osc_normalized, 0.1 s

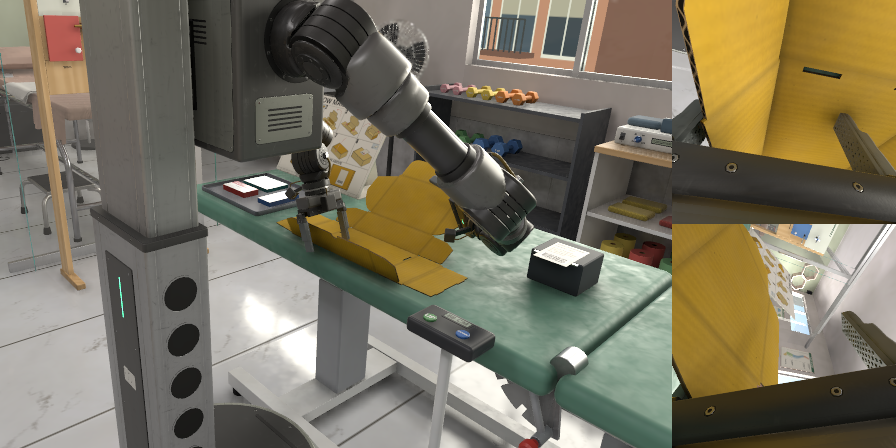R 598 -117 128, 24 97 9, -53 5 84, 110. L 369 48 16, 1 -34 -94, 100 -2 2, 109. Base. Camera -526 -882 564, 66 66 -36, 72 -69 5

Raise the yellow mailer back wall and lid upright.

[-0.058, 0.004, 0.041, -0.060, -0.119, 0.084, -1.00, 0.000, 0.000, 0.000, 0.000, 0.000, 0.000, -0.99, 0.000, 0.000, 0.000]
